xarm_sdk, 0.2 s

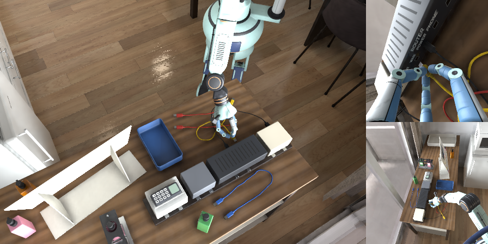R 627 132 57, 46 46 -76, -53 -54 -65, 8, tips 0 -9 143, 12 4 145, -13 5 145. Base. Camera 1274 105 1190, -49 -14 -86, -28 96 0
arm.set_servo_cartesian([626.9, 132.5, 57.0, -139.1, -0.4, -44.5])
arm.set_gripper_position(47)
arm.move_thumb(0.0, -8.6, 143.2)
arm.move_index(12.2, 4.4, 144.7)
arm.move_middle(-13.3, 4.9, 144.7)
base.move(0.0, 0.0, 0.0)

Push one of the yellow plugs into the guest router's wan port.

arm.set_servo_cartesian([631.5, 136.0, 56.3, -137.6, -0.7, -44.3])
arm.set_gripper_position(0)
arm.move_thumb(0.0, -8.0, 142.9)
arm.move_index(3.2, 4.4, 140.7)
arm.move_middle(-5.1, 3.7, 141.4)
